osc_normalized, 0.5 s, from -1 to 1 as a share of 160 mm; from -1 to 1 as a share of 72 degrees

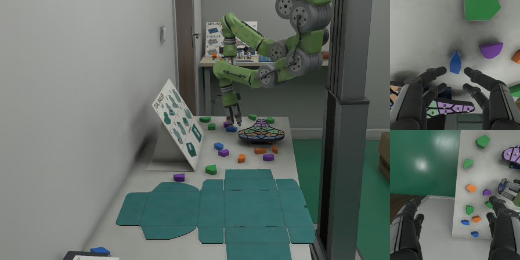R 343 -404 221, 0 0 -100, 0 100 0, 126, tips 18 -74 147, 18 74 147, -18 74 147, -18 -74 147. L 330 -167 47, -23 3 -97, -12 -99 0, 32, tips 18 24 146, 18 -24 146, -18 -24 146, -18 24 146. Base. Camera 440 1956 769, 4 -94 -34, -100 -3 -3

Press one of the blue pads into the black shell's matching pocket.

[0.000, 0.000, 0.000, 0.000, 0.000, 0.000, -1.00, 0.000, 0.000, 0.000, 0.000, 0.000, 0.000, 0.000, 0.000, 0.000, 0.000, 0.000, 0.000, 0.004, -0.005, -0.117, 0.001, 0.002, 0.000, 0.80, 0.000, -0.072, 0.000, 0.000, 0.070, 0.001, 0.000, 0.070, 0.001, 0.000, -0.070, 0.001, 0.000, 0.000, 0.000]
